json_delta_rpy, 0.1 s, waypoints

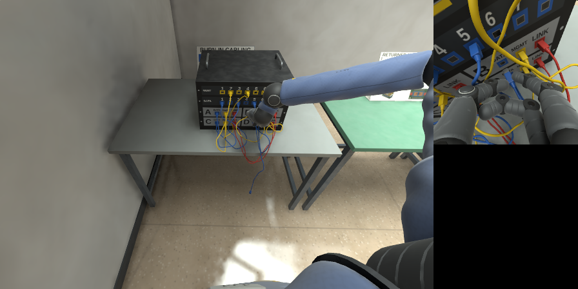R 854 -419 935, 69 -26 -67, -61 -72 -35, 0, tips 0 -5 169, 15 21 178, -15 -25 119. Base. Head -14 46. Camera 135 -27 1570, 67 -16 -73, -24 -97 0

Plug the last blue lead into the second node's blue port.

{"arm": {"position": {"x": -0.3, "y": 0.2, "z": 0.5}, "rotation": {"roll": 0.2, "pitch": -0.3, "yaw": 0.6}, "thumb": {"thumb_x": 0.0, "thumb_y": 15.2, "thumb_z": -9.9}, "index": {"index_x": 0.0, "index_y": -22.2, "index_z": -8.3}, "middle": {"middle_x": 0.0, "middle_y": -0.1, "middle_z": 0.0}}, "base": {"forward": 0.1, "left": 0.7, "turn_left": 0.0}, "head": {"pan": 0.1, "tilt": 0.0}}
